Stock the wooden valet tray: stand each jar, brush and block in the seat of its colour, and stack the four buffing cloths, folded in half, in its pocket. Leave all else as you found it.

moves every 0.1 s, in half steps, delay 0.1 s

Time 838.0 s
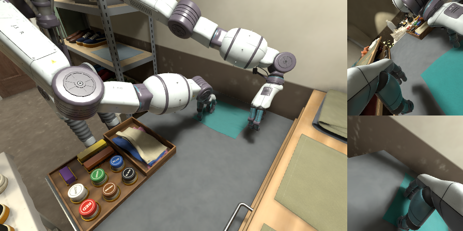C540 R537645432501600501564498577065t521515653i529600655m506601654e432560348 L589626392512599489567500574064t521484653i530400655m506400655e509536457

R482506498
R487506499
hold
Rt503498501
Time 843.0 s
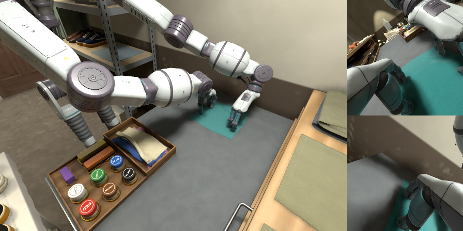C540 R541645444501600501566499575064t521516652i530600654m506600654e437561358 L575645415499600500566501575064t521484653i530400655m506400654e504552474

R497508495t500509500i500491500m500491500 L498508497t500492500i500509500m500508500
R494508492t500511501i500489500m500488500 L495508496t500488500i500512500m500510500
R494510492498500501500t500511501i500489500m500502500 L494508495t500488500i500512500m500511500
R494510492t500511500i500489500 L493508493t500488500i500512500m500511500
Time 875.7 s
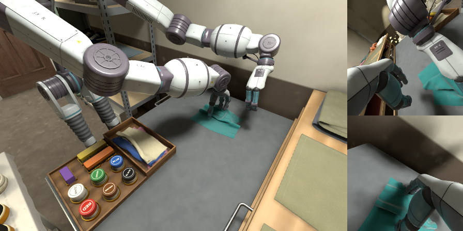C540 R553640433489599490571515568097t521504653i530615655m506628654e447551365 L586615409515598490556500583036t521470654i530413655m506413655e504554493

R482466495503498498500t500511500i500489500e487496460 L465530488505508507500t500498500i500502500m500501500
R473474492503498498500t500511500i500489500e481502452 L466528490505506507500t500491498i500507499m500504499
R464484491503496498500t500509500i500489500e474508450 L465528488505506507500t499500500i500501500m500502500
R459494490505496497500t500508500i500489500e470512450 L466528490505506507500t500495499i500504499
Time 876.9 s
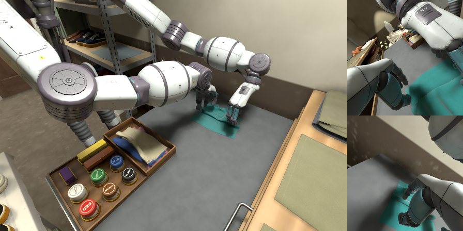C540 R534632428497600497568504573063t521526653i530588655m506630654e432554340 L566630403503600498566499575030t521467653i530417655m506417654e499561487

R481538504 L489542498502502503500
R487542502502500499500t500501500 L494544499
R494538502t500499500i500499500m500498501 L497538500
R497530500t501507499i500494499m500495501 L500530500
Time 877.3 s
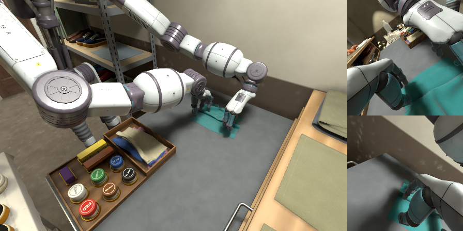C540 R529638429498600499567502574062t521527653i530588655m506630654e428558339 L563638403500600500567500574030t521467653i530417655m506417654e498562484

R500520500t500499500i500501500m500497500e502500506 L499520498
R500512500t500501500i500502500m500495499 L500512500
Rt500498500m500493499
Rm500490500
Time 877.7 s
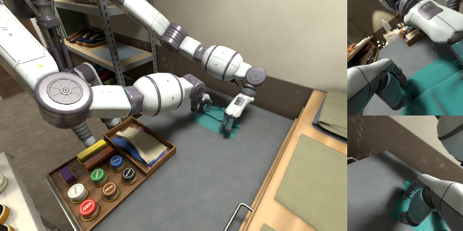C540 R529643429499600499567502574058t521528653i530587655m506625655e428559341 L563643402500600500567500575030t521467653i530417655m506417654e497562481

Rm500489500
Rm500489500
Rm500489500
Rm500489500
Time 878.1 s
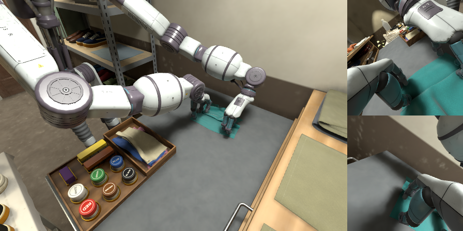C540 R529643429499600499567502574052t521528653i530588655m506612654e427559341 L563643403500600500567500575030t521467653i530417655m506417654e497562481

Rm500489500
Rt500497500m500489500
Rm500489500
Rt500498500i500499500m500493500
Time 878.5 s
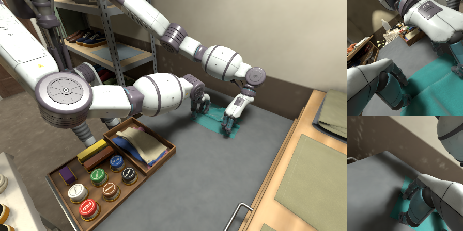C540 R529643429499600499567502574046t522527653i530588655m506599654e427559341 L563643403500600500567500575030t521467653i530417655m506417654e497562481

Rt501510499i500493499m500500499
Rt500499500i500501500m500499500
Rt500501500i500502500m500496500
Rt499497501m500496501
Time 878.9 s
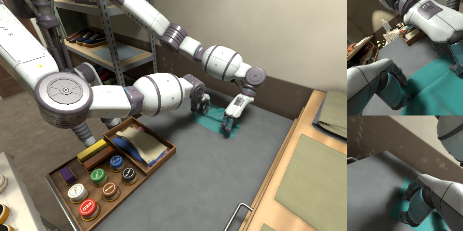C540 R529643429498600499567502574038t522530652i530584654m506594654e427559341 L563643403500600500567500575030t521467653i530417655m506417654e497562481

Ri500499500m500501500
Rt501510499i500492499m500499500
Rt500501500i500501500m500498500
Rt500499500
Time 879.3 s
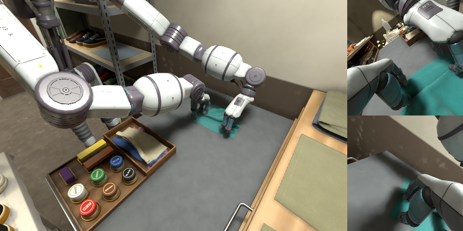C540 R529643429498600499567502574039t521529653i530585654m506591654e427559341 L563643403500600500567500575030t521467653i530417655m506417654e497562481

hold
hold
hold
R500498500t500503500i500497500m500496500 L500498500t500497500i500504500m500503500
R500494500t500505500i500494500m500493500 Lt500496500i500505500m500505500
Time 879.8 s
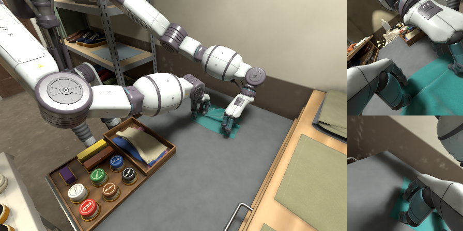C540 R529643429498600499567502574040t521529653i530588654m506589655e427559341 L563643403500600500567500575030t521467653i530417655m506417654e497562481

R499488498498500501500i500491500m500495500 L500496500t500496500i500506500m500505500
R499482498t500504500i500496500m500494500 L499494498503500500500t500496500i500505500m500505500
R497480495498500501500t500504500i500496500m500495500 L499490498m500504500
R491482491497500502500 L496490498502502499500t500497500
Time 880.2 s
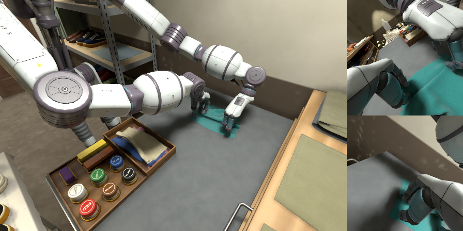C540 R529640429498600499567502574027t522534653i530580654m506582655e428559340 L563642403500600501567499574019t522462653i530424655m506423654e497562482

R485490486t500499500i500499500m500499500 L493494497t500499500i500503500
R484496484t500505499i500496499m500497499 L489498495t500494498i500506498m500502499
R486508483500500503500t500501500i500499500m500499500 L492504496t500499500i500499500m501500500
R489514488t500502500 L495510496i500498500m500499500
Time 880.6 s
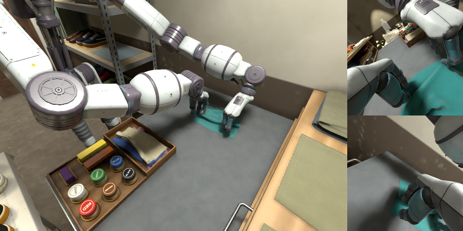C540 R526638426497600497567504574020t522537653i530577654m506578654e426557337 L561641402501600501567498574011t522458652i530428654m506426654e497562483

R493520493498500501500t500506498i500497499m500497499 L498510497
R498520497t500501500i500501500m500499500 L500508500
R500514500t500499501m500501500
R500508500 L500502500
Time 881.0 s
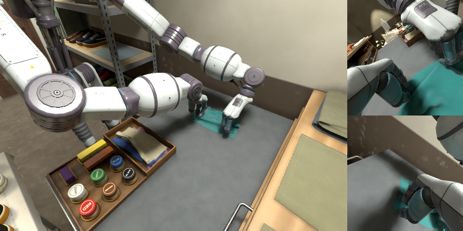C540 R525642424496600496567505574016t522540652i530576654m506577654e425559336 L561643402501600501567498574015t522459653i530425654m506424654e496563482

R500504500 L500502500
hold
hold
hold
hold
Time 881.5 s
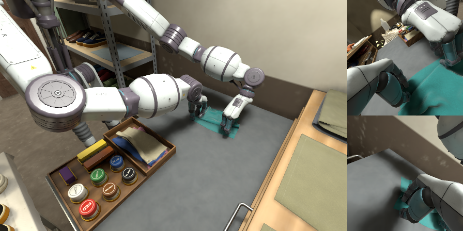C540 R525643424496600496567505574020t521538654i530578654m506579655e425559337 L561643402501600501567498574015t522460653i530425654m506424654e496563482

R500506500 L500506500
R500512500 L500512500
R500516500 L497516500
R499516498 L500516500
R500508500m499500500 L500514500
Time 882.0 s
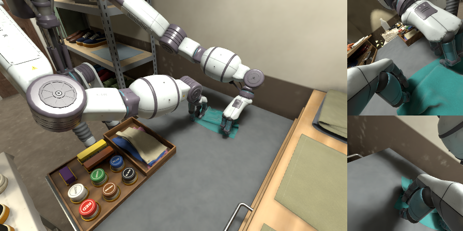C540 R525645424496600496567505574020t522538654i530578654m506578654e425560338 L561645402501600501567499574015t522459653i530425654m506424654e496563481

Ri500501501 L501512502
L501512502502500499500m500501500
L501510502i500499501
R500506497
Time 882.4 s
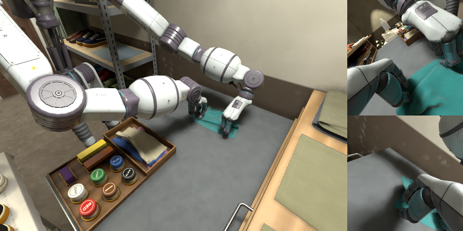C540 R525645425497600496567505574020t521538654i530577654m505578654e425560338 L561645401501600501567499574014t522460653i530426654m506425654e496563480

Li500498501m500500501
L501510502
Rm501501501
Ri501502501 Li500497501
R502502499500500500500
R500500500
R500496500i500502500 Li501496501
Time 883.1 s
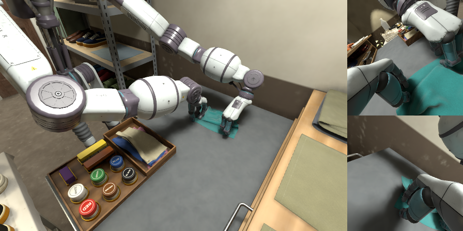C540 R525645424497600497567504574020t521538654i530578655m506578654e424560338 L561645401501600501567499574014t522460653i530426654m506425655e496563480

R501488502 Lm500499500
R503478500498500501500
R504470499i500499500 Li500495501
R502468499m500499500
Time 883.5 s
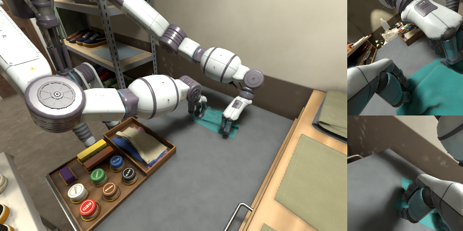C540 R525643425497600497567504574021t522538654i530579655m506579655e424560337 L561645401501600501567499574014t522460653i530426654m506425654e496563480

R500470500
R494476495500502503500
R486486488
R481496484497500502500
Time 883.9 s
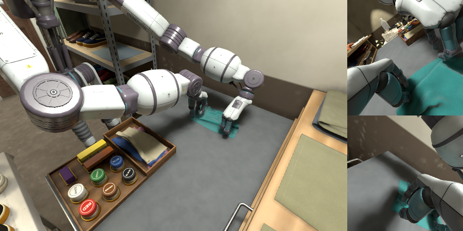C540 R524637424497600496567505574020t522538654i530578655m506578655e425557335 L561645402501600501567499574015t522460653i530425654m506424654e496563480

R479504480
R482510485
R490522490 Lm500501500
R496528498 Li500496502
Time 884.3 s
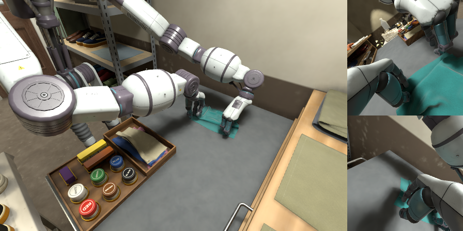C540 R520637421496600495567507574020t522538654i530578655m506578655e422557331 L561645402501600501567498574015t522460653i530425654m506424654e496563480

R500528500
R502522499
R502514499
R502508499
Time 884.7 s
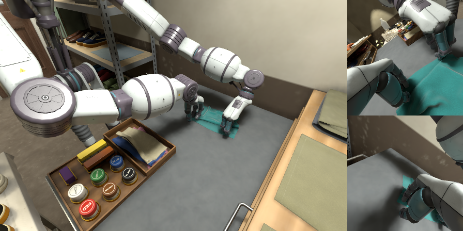C540 R520642421495600495567507574020t522538654i530578655m506578655e421559332 L561645402501600501567498574014t522460653i530425655m506425654e496563480

hold
hold
hold
R500504500 Li500495501
R500510500
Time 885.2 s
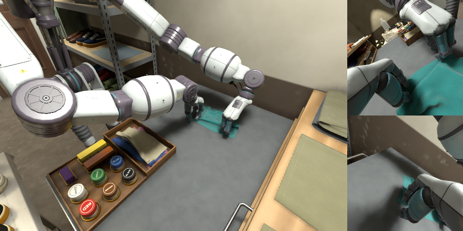C540 R520643420496600495567507574020t522538654i530578655m506578655e421560333 L561645402501600501567499574014t522460653i530425655m506425654e496563480

R502516499
R502518499501500502500
R502516499
R500512500
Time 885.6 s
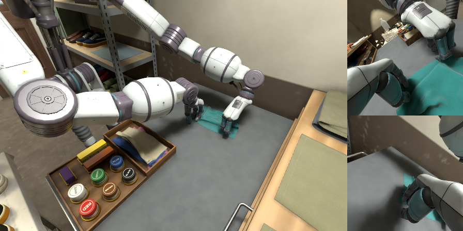C540 R520645420495600495567507574020t522538654i530578655m506578655e421560334 L561645402501600501567498574014t522460653i530425655m506425654e496563480

Rm499501500
R499510498498500501500 Li500495501
Ri500502500
hold
Rm500502500 Li500495501
R499508498i500502501 Lm500499500
